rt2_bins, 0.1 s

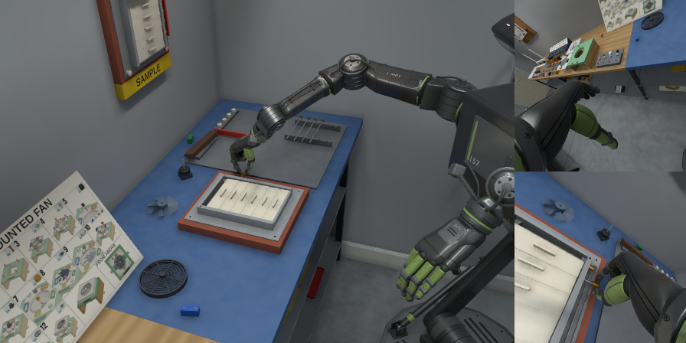R 590 -500 867, 0 4 -100, 72 -69 -3, 5, tips 14 33 123, 16 61 125, 7 43 65, -9 41 58, -21 38 55. L 442 251 1059, 0 0 -100, -100 0 0, 96, tips 15 12 123, 21 -106 124, 4 -106 125, -13 -107 122, -28 -104 102. Base. Camera 930 760 1744, -24 -79 -56, -95 32 -3

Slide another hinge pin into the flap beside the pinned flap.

0 122 126 130 125 128 131 242 128 128 129 128 128 128 128 128 128 128 128 128 128 128 128 128 128 128 128 128 128 0 128 128 128 128 128 128 128 128 128 128 128 128 128 128 128 128 128 128
